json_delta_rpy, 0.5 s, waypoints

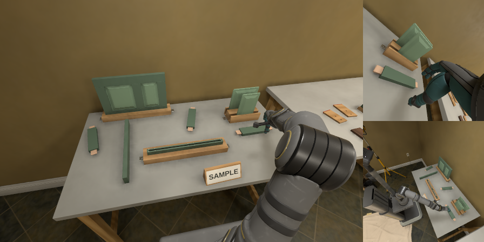R 507 -336 134, 18 -19 -97, 87 -43 24, 62, tips 13 2 105, 18 76 106, 3 77 105. Base. Camera 31 143 663, 73 -13 -68, -18 -98 0

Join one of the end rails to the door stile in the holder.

{"arm": {"position": {"x": 83.3, "y": -23.1, "z": -77.6}, "rotation": {"roll": -11.5, "pitch": 20.3, "yaw": 22.6}, "thumb": {"thumb_x": 0.0, "thumb_y": 1.0, "thumb_z": 0.0}, "index": {"index_x": 0.0, "index_y": -1.0, "index_z": 0.0}, "middle": {"middle_x": 0.0, "middle_y": -1.0, "middle_z": 0.0}}, "base": {"forward": 0.0, "left": -0.2, "turn_left": 0.0}}
